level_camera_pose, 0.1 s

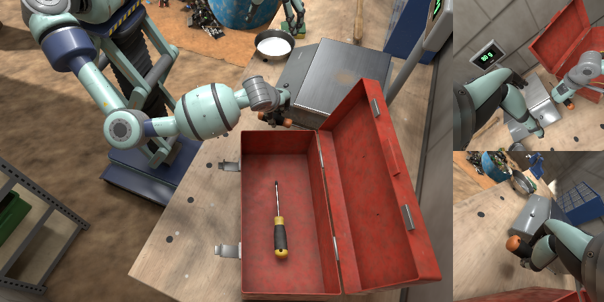R 119 724 549, 18 98 -12, 46 2 89, 14, tips 15 26 124, 15 67 125, 7 45 63, -10 43 55. L 91 477 646, 0 100 0, -91 0 41, 96, tips 15 12 123, 21 -106 124, 4 -106 125, -13 -107 122. Camera 803, -3 85 52, 100 4 0
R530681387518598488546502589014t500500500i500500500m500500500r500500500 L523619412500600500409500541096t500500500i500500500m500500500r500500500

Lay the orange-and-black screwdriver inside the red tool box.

R524668387522597486548502588000t502527491i505473490
